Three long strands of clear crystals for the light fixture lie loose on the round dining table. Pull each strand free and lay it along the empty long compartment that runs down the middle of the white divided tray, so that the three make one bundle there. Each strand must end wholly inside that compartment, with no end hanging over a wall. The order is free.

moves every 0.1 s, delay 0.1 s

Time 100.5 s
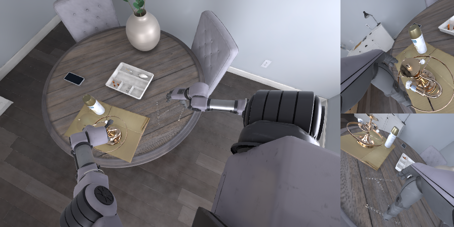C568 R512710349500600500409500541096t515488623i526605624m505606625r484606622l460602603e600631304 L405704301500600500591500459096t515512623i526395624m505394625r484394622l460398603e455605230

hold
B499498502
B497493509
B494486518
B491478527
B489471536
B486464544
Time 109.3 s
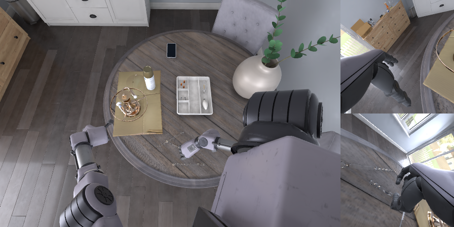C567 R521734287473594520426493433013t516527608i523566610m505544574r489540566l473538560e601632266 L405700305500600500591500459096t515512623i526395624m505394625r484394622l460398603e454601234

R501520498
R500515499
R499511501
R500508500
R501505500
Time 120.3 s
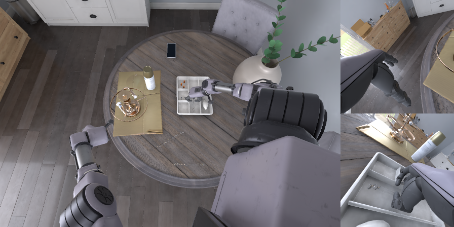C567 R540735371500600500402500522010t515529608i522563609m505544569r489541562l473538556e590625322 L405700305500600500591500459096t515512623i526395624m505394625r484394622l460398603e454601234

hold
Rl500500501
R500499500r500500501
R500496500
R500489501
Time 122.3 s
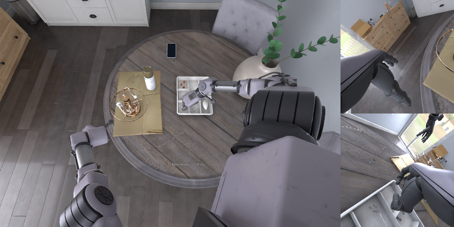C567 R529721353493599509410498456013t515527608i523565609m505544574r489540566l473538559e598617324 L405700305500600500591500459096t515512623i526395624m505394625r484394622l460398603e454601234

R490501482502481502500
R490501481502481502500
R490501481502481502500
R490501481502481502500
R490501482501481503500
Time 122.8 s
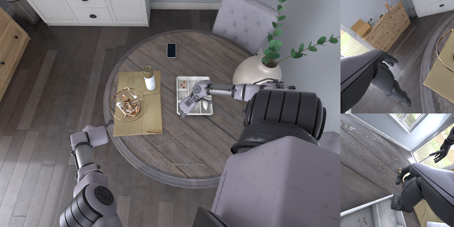C567 R524721344486599510430497428013t515527608i523565609m505544574r489540566l473538559e595622321 L405700305500600500591500459096t515512623i526395624m505394625r484394622l460398603e454601234

R489500482501481503500
R490500482501481503500
R490501482501481502500
R490501481500481502500
R490501482500481503500
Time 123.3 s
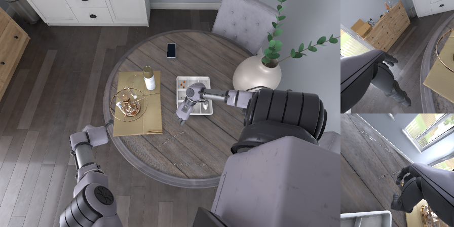C567 R518721334478597506459496409013t515527608i523565609m505544574r489540566l473538559e590629317 L405700305500600500591500459096t515512623i526395624m505394625r484394622l460398603e454601234

R491501482500481503500
R491501482500481503500
R490501481500481503500
R490501482499481503500
R491501482499481502500
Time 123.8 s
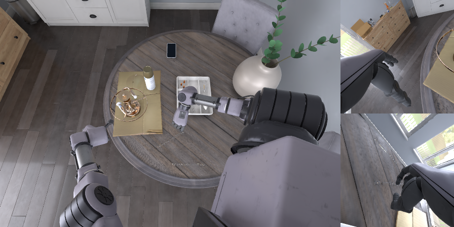C567 R513721324472596497493495400013t515527608i523565609m505544574r489540566l473538559e583636311 L405700305500600500591500459096t515512623i526395624m505394625r484394622l460398603e454601234

R490500483499481502500
R490500482499481503500
R491501483499482503500
R493501486499486502500
R494501490499489501500
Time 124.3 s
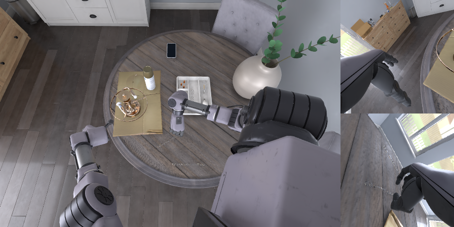C567 R508722315470594486526494404013t515527608i523565609m505544574r489540566l473538559e572642303 L405700305500600500591500459096t515512623i526395624m505394625r484394622l460398603e454601234

R497500495
R499500498500498500500
hold
hold
R501508499
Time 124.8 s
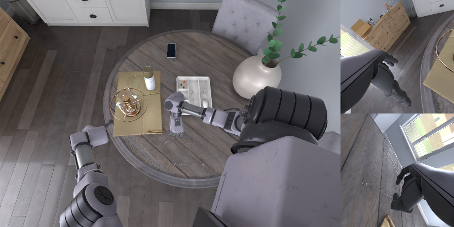C567 R507722313470594483534494406013t515527608i523565609m505544574r489540566l473538559e568644301 L405700305500600500591500459096t515512623i526395624m505394625r484394622l460398603e454601234

R504518498
R506528497
R507532497
R506531497
R504526498
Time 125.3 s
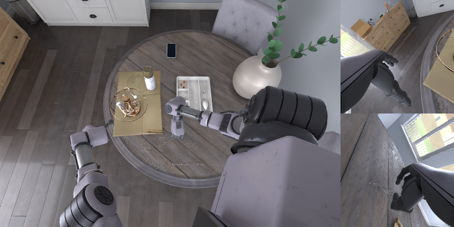C567 R509734311470594483534493406013t515527608i523565609m505544574r489540566l473538559e564646299 L405700305500600500591500459096t515512623i526395624m505394625r484394622l460398603e454601234

R502520500
R501515500
R500511500
R501507500
R500504500
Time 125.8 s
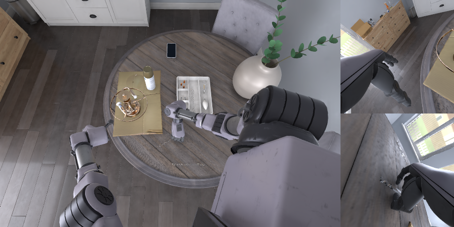C567 R510742311470594483534493406013t515527608i523565609m505544574r489540566l473538559e557647299 L405700305500600500591500459096t515512623i526395624m505394625r484394622l460398603e454601234

Ri500501501
hold
Rt501499501
Rt501501501i500500501
Rt500504501i499496501
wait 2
Rt501502501i500496501
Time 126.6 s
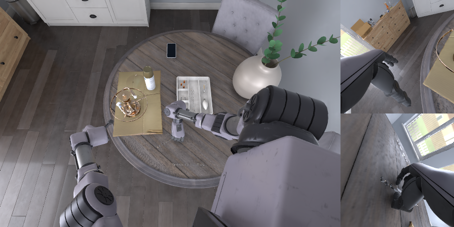C567 R510743311470594483534494406008t515530608i522563609m505544574r489540566l473538559e556647299 L405700305500600500591500459096t515512623i526395624m505394625r484394622l460398603e454601234

Ri500496501
Rt501502500i500496501
Rt501503500i500496501
Rt500503500i499496501
Rt500503501
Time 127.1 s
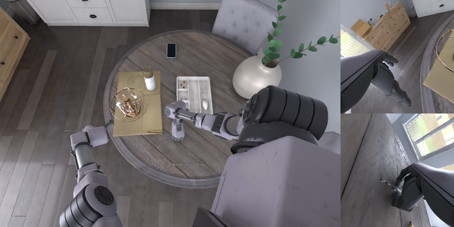C567 R510743311470594483534494406003t515533608i522558609m505544574r489540566l473538559e556647299 L405700305500600500591500459096t515512623i526395624m505394625r484394622l460398603e454601234

Rt500498501
R500502501t501501499i500499499r500500499
Rt501503498i500497498m500500498r500501498l500500498
Rt501504499i500497499m500500497r500500497
Rm500500497r500500497l500500497
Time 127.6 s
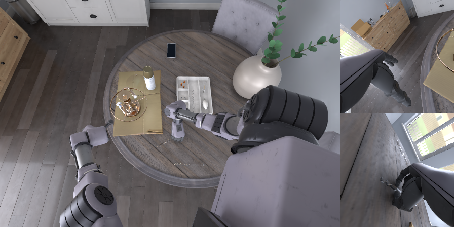C567 R510743311470594483534493406001t515534608i522556608m505544574r489540565l473538559e556647299 L405700305500600500591500459096t515512623i526395624m505394625r484394622l460398603e454601234

Rt501504499i500496499m500500497r500500497
hold
Rt501505498i500495498m500500497r500501497l500500498
R500499500
R500495500t501507497i499493497m500500497r500501497l500500498
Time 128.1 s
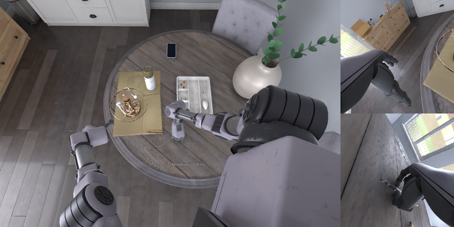C567 R510743311470594483533493406000t515535608i522556608m505544569r489541560l473538555e556647299 L405700305500600500591500459096t515512623i526395624m505394625r484394622l460398603e454601234

R500488500m500500497l500501498
R500480501t502504498i500496498m500500497r500501498l500501498
R501471501t502503499
R500465500l500501499
R500461499t501504499i500496498
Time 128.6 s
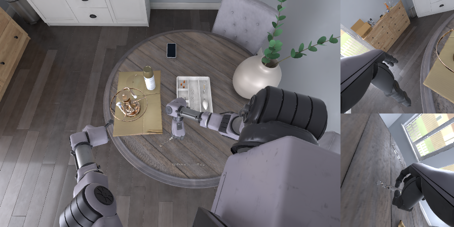C567 R510733311470594483534494406000t515535608i522555609m505544565r488542557l473539553e563646298 L405700305500600500591500459096t515512623i526395624m505394625r484394622l460398603e454601234

R500459499t501505498i500495497m500501499r500501499l500501499
R500459500t501506498i500494497
R500462501t501506497i499493496m500501498
R500469500t501507497r500500499
R500477500l500500499
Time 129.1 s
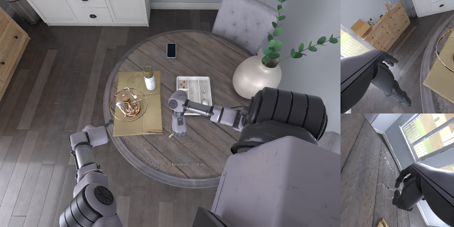C567 R510713311470594484534494406000t515536608i522555609m505545563r488543556l472540552e576642302 L405700305500600500591500459096t515512623i526395624m505394625r484394622l460398603e454601234

R499488500
hold
R500500500
hold
R501500501
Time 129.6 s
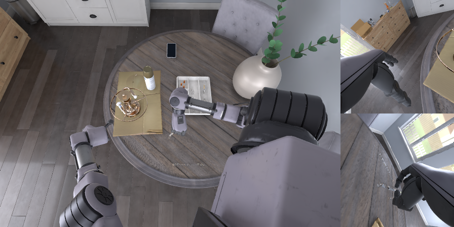C567 R510708311470594483534494406000t515536608i522555609m505545562r488543556l472540551e579640305 L405700305500600500591500459096t515512623i526395624m505394625r484394622l460398603e454601234

R502498506500504499500
R504497513501509499500
R507495521501513498500
R509494527501517498500
R510494530501519497500t502506498
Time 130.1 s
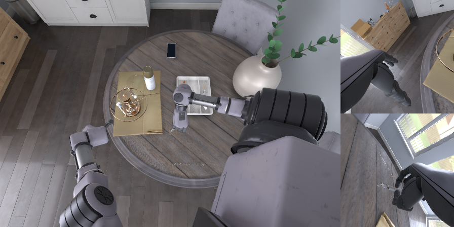C567 R512707317471595488520494402000t515536608i522555609m505545562r488543556l472540551e583636310 L405700305500600500591500459096t515512623i526395624m505394625r484394622l460398603e454601234

R510494531501520497500t502505498i500494496
R510494530500519497500t501504499i499495497
R510494530500519497500t501503499i500496498
R510493530501519498500t501502499i500497498m500499501r500500501l500500501
R510493529501519498500m500499502
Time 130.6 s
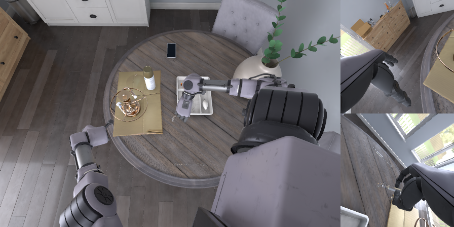C567 R517704333474597499485495401000t515535608i522555609m505545562r488543556l472540551e592621325 L405700305500600500591500459096t515512623i526395624m505394625r484394622l460398603e454601234

R510493530500520497500r500499502
R510494531499520497500l500500501
R510494530499519497500t501503499
R510495529500519497500
R510496530499519497500m500500501
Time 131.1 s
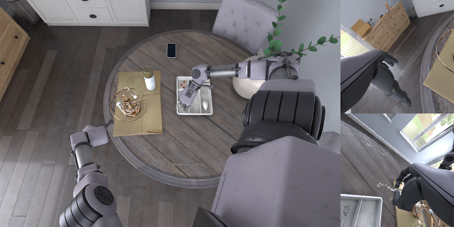C567 R523700349481598506452496413000t516535608i522555609m505544564r488542558l472540552e596605337 L405700305500600500591500459096t515512623i526395624m505394625r484394622l460398603e454601234

R510497530499519498500
R510498531499519498500
R511500530499519497500
R511501530498519497500
R511501530498519498500
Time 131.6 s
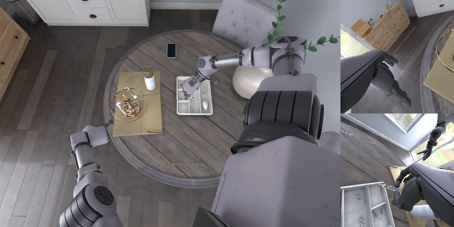C567 R528699365488599510425497434000t516535608i522555609m505544565r488542558l472540552e595595343 L405700305500600500591500459096t515512623i526395624m505394625r484394622l460398603e454601234

R510501531498519498500
R510501531498520498500
R510501529498519498500
R511501530498520498500
R511501531498520498500
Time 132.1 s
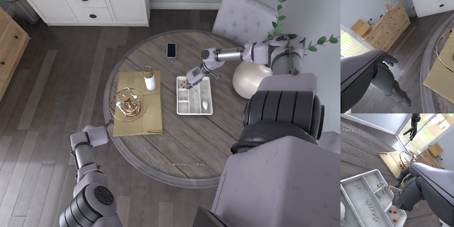C567 R534700381495600508407498464000t516535608i522555609m505544565r488542558l472540552e594594345 L405700305500600500591500459096t515512623i526395624m505394625r484394622l460398603e454601234

R511501530498519499500
R511500529498519499500t500503499i500496498
R510500530497519499500i500497498
R511501530497519499500
R510502529497519499500
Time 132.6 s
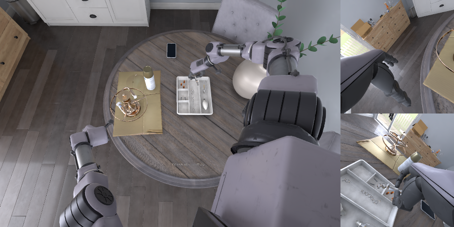C567 R540700396499600503400499498000t515535608i522555609m505544565r488542558l472540552e592597345 L405700305500600500591500459096t515512623i526395624m505394625r484394622l460398603e454601234

R509505525498516499500i500496498
R507508521499513500500t501504498i500496497m500500499r500500499
R505514513500508500500t501505498i500495497m500500498r500501499l500500499
R503519506500504500500t501506498i499494496m500501498
R501522499t501503499i500496498r500501499
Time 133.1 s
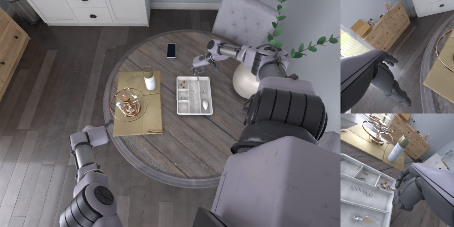C567 R544705406500600500402500521000t515535608i522555609m505544564r488542557l472540552e587605343 L405700305500600500591500459096t515512623i526395624m505394625r484394622l460398603e454601234

R500520494i500497498
R500515489m500500501r500499501l500500501
R500511484
R500510480
R500510478m500499501
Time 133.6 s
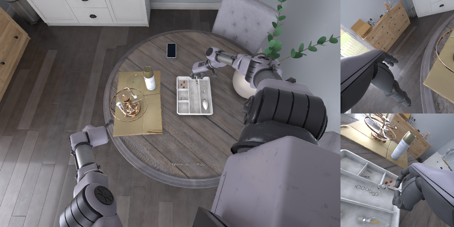C567 R544713401500600500402500521000t515535608i522555609m505545564r488542557l472540552e584612340 L405700305500600500591500459096t515512623i526395624m505394625r484394622l460398603e454601234

R499512477
R500514476
R499517477
R499519478
R500520478
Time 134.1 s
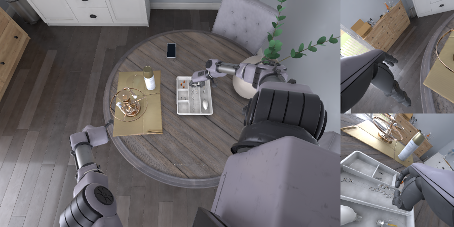C567 R544720389500600500402500522000t515535608i522555609m505544565r488542557l472540552e590614334 L405700305500600500591500459096t515512623i526395624m505394625r484394622l460398603e454601234

R500521478
R500520480
R499518482
R500516483
R500515484
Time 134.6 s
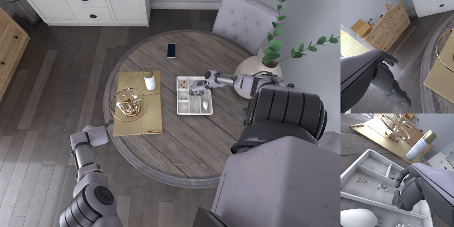C567 R543730379500600500402500522000t515535608i522555609m505544565r488542557l472540552e590621328 L405700305500600500591500459096t515512623i526395624m505394625r484394622l460398603e454601234

R500512487
R500509491
R500505495
hold
hold
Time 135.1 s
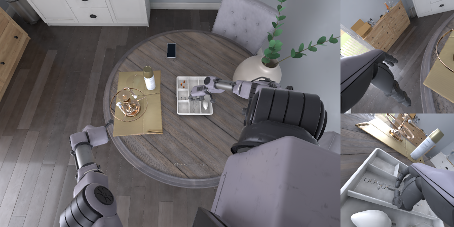C567 R543735374500600500402500522000t515535608i522555609m505544565r488542557l472540552e589625324 L405700305500600500591500459096t515512623i526395624m505394625r484394622l460398603e454601234

hold
Rt500501500i500498499
Rt501500500i500499500
Rt500499500i500501500
hold
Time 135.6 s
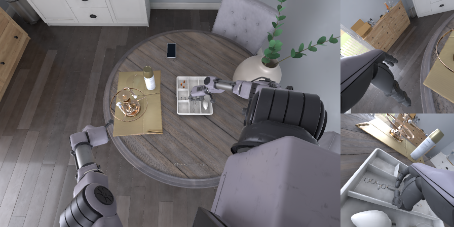C567 R543735374500600500402500522000t516535608i522555609m505544565r488542557l472540552e589625324 L405700305500600500591500459096t515512623i526395624m505394625r484394622l460398603e454601234

Rt500499500i500502500
Rt500498500i500503500m500500501r500500501l500500501
Rt500495500i501507500m500499505r500499504l500499504
Rt500492501i501509500m500500506r500499505
Rt500494500m500500506r500499505l500499504
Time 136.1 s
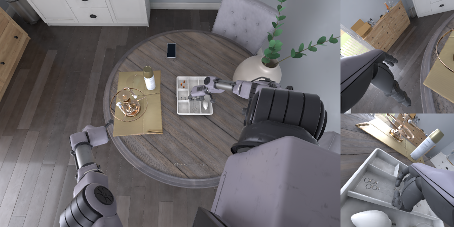C567 R543735374500600500402500522005t516531608i522560609m505543568r488541560l473539555e589625324 L405700305500600500591500459096t515512623i526395624m505394625r484394622l460398603e454601234

Rm500500505r500499505l500499503
Rl500499503
hold
R500499500
R500498500
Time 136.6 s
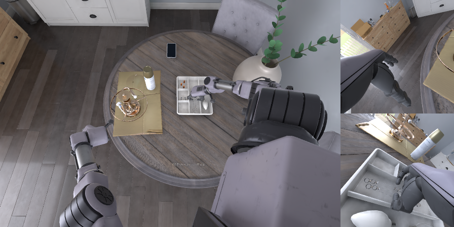C567 R543735374500600500402500522013t516527608i523566609m505543574r489540566l473538559e589625324 L405700305500600500591500459096t515512623i526395624m505394625r484394622l460398603e454601234

R501493501
R501486501
R501477500
R500471497500499500500
R499472489501495500500
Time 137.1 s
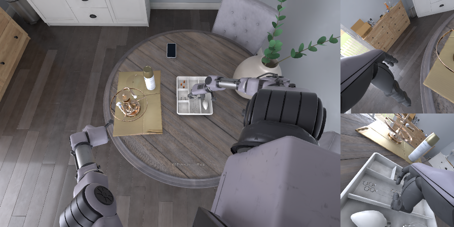C567 R544728374500600500402500521013t516527608i523566609m505543574r489540566l473538559e594620325 L405700305500600500591500459096t515512623i526395624m505394625r484394622l460398603e454601234

R497479478502491500500
R497489467503487501500
R496496460503484501500
R497499457504481501500
R497501455504481501500
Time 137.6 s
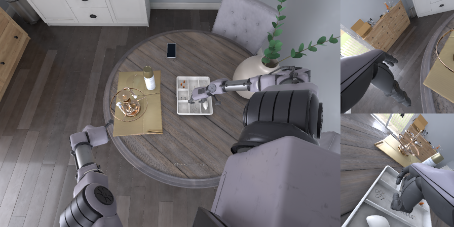C567 R542720360500600505400499501013t516527608i523566609m505543574r489540566l473538559e605610326 L405700305500600500591500459096t515512623i526395624m505394625r484394622l460398603e454601234

R497501454503481501500
R497501454503481502500
R496501456503481502500
R497501456503481502500
R497501455503481502500
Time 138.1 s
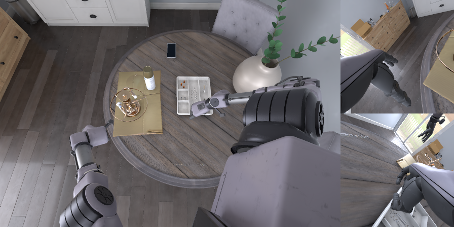C567 R540721337494599511406498467013t516527608i523566609m505543574r489540566l473538559e611611316 L405700305500600500591500459096t515512623i526395624m505394625r484394622l460398603e454601234

R497501455503481503500
R497501455503481503500
R497501456503481503500
R498501456502481503500
R498501455502481503500
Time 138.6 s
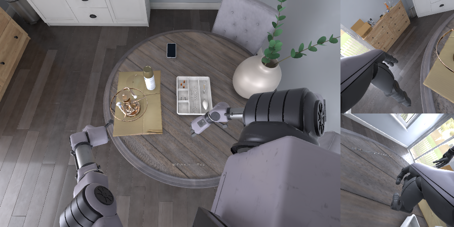C567 R538721314484598514423497436013t516527608i523566609m505543574r489540566l473538559e614616302 L405700305500600500591500459096t515512623i526395624m505394625r484394622l460398603e454601234

R498501456501482503500
R498501455501481504500
R497500456501481504500
R497501456501481504500
R497501455501481504500
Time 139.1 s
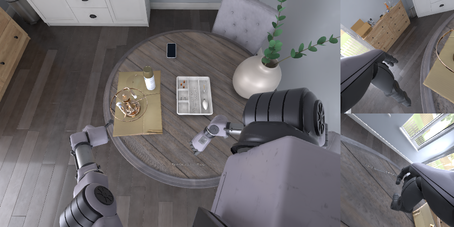C567 R537721290474596510449495414013t516527608i523566609m505543574r489540566l473538559e614621284 L405700305500600500591500459096t515512623i526395624m505394625r484394622l460398603e454601234

R498501457501482504500
R499501462500484503500
R499501469500487502500
R499500480500491501500
R499500491
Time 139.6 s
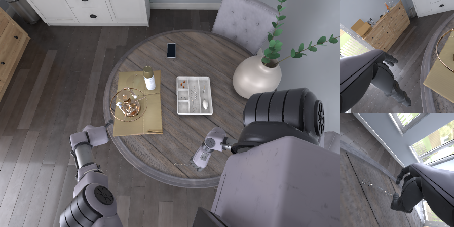C567 R535722271466594503475494403013t516527608i523566609m505543574r489540566l473538559e609626264 L405700305500600500591500459096t515512623i526395624m505394625r484394622l460398603e454601234

R500500498499499500500
hold
R500500501
hold
R500505500
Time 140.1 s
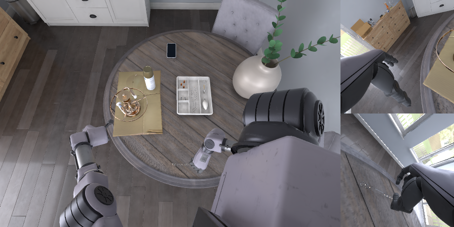C567 R535722269466594502477493403013t516527608i523566609m505543574r489540566l473538559e608626262 L405700305500600500591500459096t515512623i526395624m505394625r484394622l460398603e454601234

R502513498500499500500
R503522497
R504530496500499500500
R504532496500499500500
R503528497
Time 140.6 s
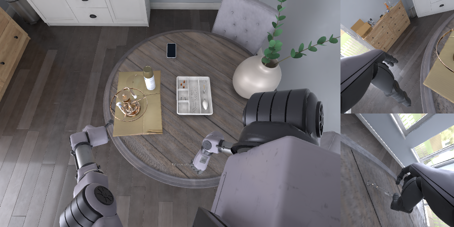C567 R537732268466594501478493403013t516527608i523566609m505543574r489540566l473538559e604629263 L405700305500600500591500459096t515512623i526395624m505394625r484394622l460398603e454601234

R502522498500499500500
R501517500
R501513500
R500509500
R500506499
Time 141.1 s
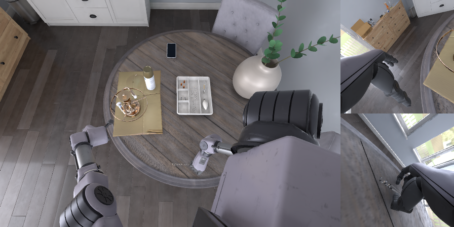C567 R537742267465594501480493402013t516527608i523566609m505543574r489540566l473538559e598634264 L405700305500600500591500459096t515512623i526395624m505394625r484394622l460398603e454601234

hold
R500502500
Ri500500501
Rt500500501
Rt500503501i500498501
Rt500505501i499496501
hold
Ri500496501
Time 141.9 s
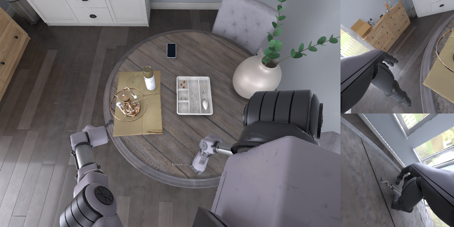C567 R537743267466594501479493402010t515529608i522564609m505543574r489540566l473538559e597635264 L405700305500600500591500459096t515512623i526395624m505394625r484394622l460398603e454601234

Ri500496501
Rt501501500i500496501
Rt501502500i500496501
Rt501503501i500496501
Rt500503501i499496501
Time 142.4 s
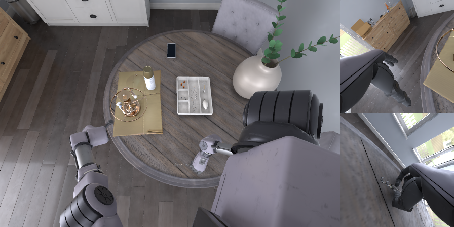C567 R537743267466594501479493402003t515532608i522558609m505543574r489540566l473538559e597635264 L405700305500600500591500459096t515512623i526395624m505394625r484394622l460398603e454601234

Rt500503501i499496501
Rt500499500i500499500
Rt501503498i500497498m500500499r500500499l500500499
Rm500500497r500500497l500500498
Rt501504499i500497499
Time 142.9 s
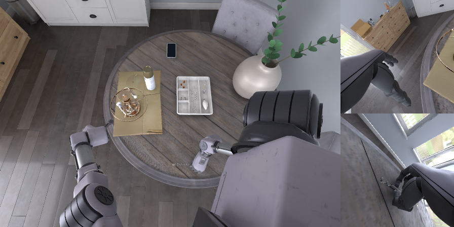C567 R537743267466594501479493402000t515534608i522555609m505543574r489540566l473538559e597635264 L405700305500600500591500459096t515512623i526395624m505394625r484394622l460398603e454601234

Rt501504499i500496499m500500497r500500497l500500498
Rt501505499m500500497r500500497l500500498
hold
R500500501t501506498i499494498m500500497r500501497l500500498
R500498500
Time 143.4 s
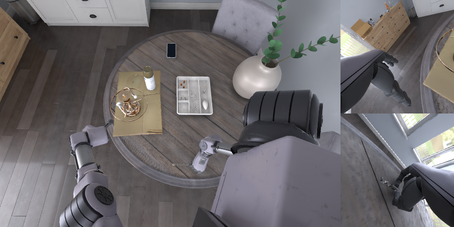C567 R537743267466594501479493402000t515535608i522556609m505543569r489540561l473538556e597635264 L405700305500600500591500459096t515512623i526395624m505394625r484394622l460398603e454601234

R500492500t502508497i500493497m500500497r500501498l500500498
R500484500m500500497r500501498l500501498
R501476500t502505498i500495497r500501498l500501498
R500468500t502503499i500496498m500501498
R500462500t501503499m500501500l500501499
